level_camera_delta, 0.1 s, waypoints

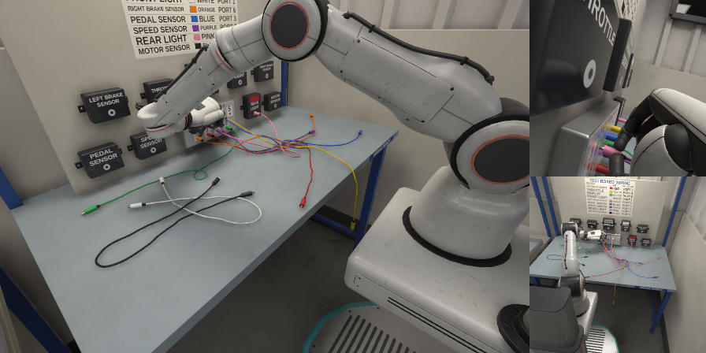R -215 325 899, -1 76 65, 57 -53 62, 0, tips 25 52 154, 26 78 157, 9 64 89, -14 61 79, -31 59 72. Base. Camera 422, -1 52 86, 100 2 0

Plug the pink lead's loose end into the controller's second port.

R497498500501499500500t502507496i501493496m500500500r500500499l501500500 B500500500
